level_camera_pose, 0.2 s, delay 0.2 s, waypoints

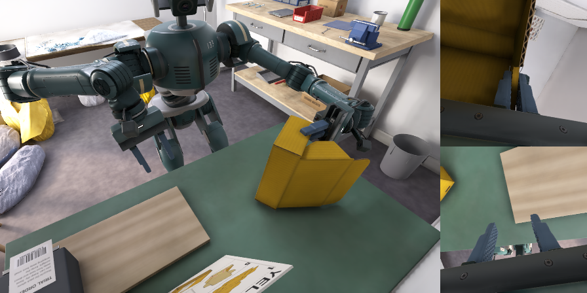R -155 410 408, 28 95 -13, -83 17 -53, 52. L 200 363 445, -87 -8 -49, 10 -99 -3, 9. Base. Camera 580, -1 67 74, 100 1 0
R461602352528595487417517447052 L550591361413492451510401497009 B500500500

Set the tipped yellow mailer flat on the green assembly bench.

L538590367414507450488401507007
